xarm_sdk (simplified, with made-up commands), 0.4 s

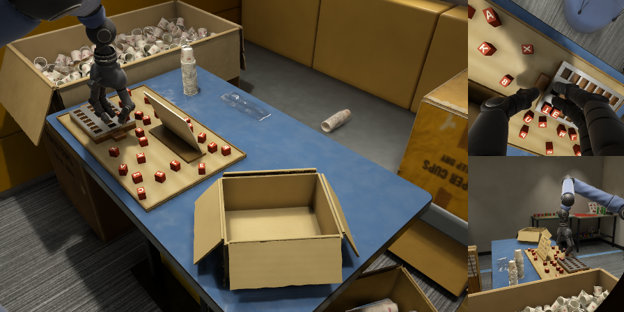R 522 -596 838, -1 5 -100, 24 97 5, 23, tips 0 -24 177, 15 22 178, -15 22 178. Base. Camera -432 -1117 1492, 77 13 -62, 16 -99 0
arm.set_servo_cartesian([522.2, -595.5, 837.5, 177.2, -1.2, 166.1])
arm.set_gripper_position(130)
arm.move_thumb(0.0, -23.9, 176.9)
arm.move_index(15.2, 22.2, 177.8)
arm.move_middle(-15.2, 21.6, 177.9)
base.move(0.0, 0.0, 0.0)

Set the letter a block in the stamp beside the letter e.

arm.set_servo_cartesian([462.3, -624.2, 839.0, 178.6, -1.1, 135.0])
arm.move_thumb(0.0, -23.6, 177.0)
arm.move_index(15.2, 22.3, 177.8)
arm.move_middle(-15.2, 21.8, 177.2)
